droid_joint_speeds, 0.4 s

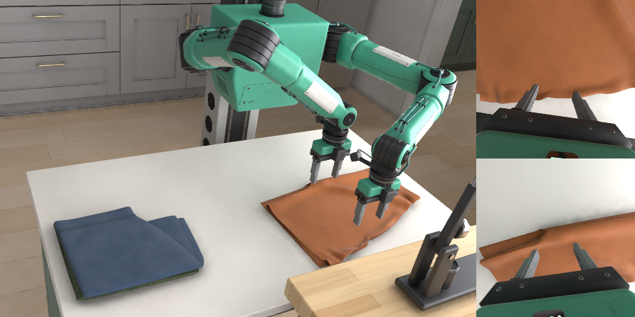R joints 115 7 -123 113 -76 55 91, 445 23 60, 1 0 -100, -5 100 0, 71. L joints 91 17 -99 80 92 -81 -115, 645 31 57, 0 0 -100, -4 100 0, 70. Torso joints 563. Base. Camera 1428 -873 885, -73 44 -53, 45 89 12

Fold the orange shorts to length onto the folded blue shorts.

[-0.02, -0.01, -0.02, -0.01, -0.02, -0.02, 0.01, 0.36, -0.01, 0.00, -0.02, -0.01, 0.00, 0.03, 0.00, 0.36, 0.000, 0.000, 0.000, 0.000]
